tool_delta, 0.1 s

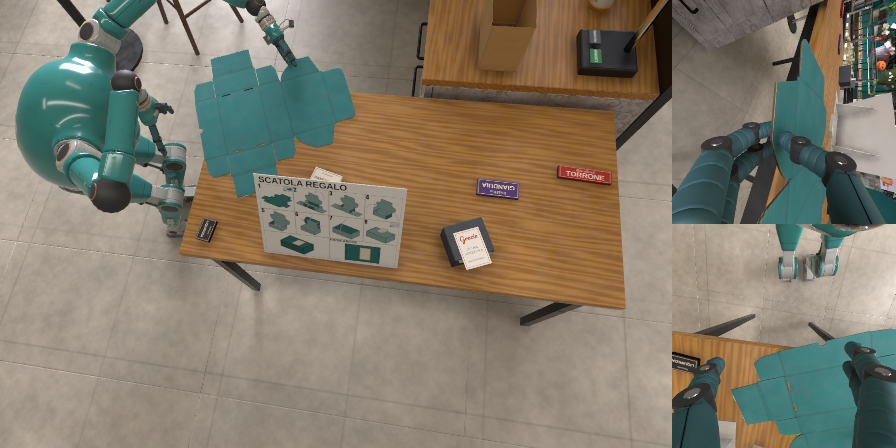R -636 1185 744, 0 100 0, -5 0 100, 126, tips 0 -75 146, 12 74 147, -12 74 147. L -268 1341 1099, 52 50 -70, 15 -85 -50, 0, tips 0 2 143, 12 -13 145, -12 -10 145. Base. Camera 1364, -8 94 33, 100 8 0

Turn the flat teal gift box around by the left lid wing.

R500500500 L502512523499492505500t500482489i500517492m500519491
